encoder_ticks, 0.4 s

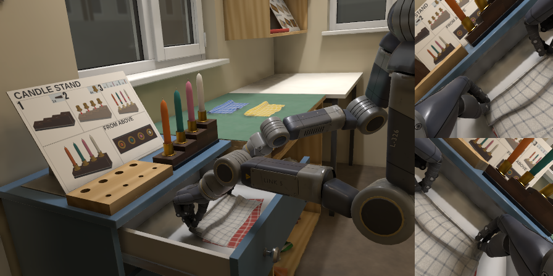R joints 30 27 -74 76 -8 -48 48, 558 -66 663, 18 1 -98, 98 9 18, 0, tips 14 39 125, 28 50 125, 7 51 127, -10 43 56, -22 42 51. L joints 29 16 -44 77 10 -41 2, 569 136 662, 18 -4 -98, -96 21 -18, 0, tips 15 -41 125, 22 -53 126, 6 -51 126, -10 -43 56, -22 -42 51. Torso joints 505. Base. Camera 165 812 1121, 43 -85 -29, -90 -43 -8
2393,2351,1209,2918,1958,1501,2595,0,14,39,125,28,50,125,7,51,127,-10,43,56,-22,42,51,2382,2230,1545,2925,2160,1580,2066,0,15,-41,125,22,-53,126,6,-51,126,-10,-43,56,-22,-42,51,505,0,0,2048

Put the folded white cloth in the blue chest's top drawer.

2351,2370,1235,2840,1931,1572,2638,0,19,74,108,19,36,119,4,32,116,-10,43,56,-21,42,51,2353,2268,1549,2842,2173,1656,2080,0,19,-74,108,19,-34,118,4,-35,116,-10,-43,56,-21,-42,51,505,0,0,2048
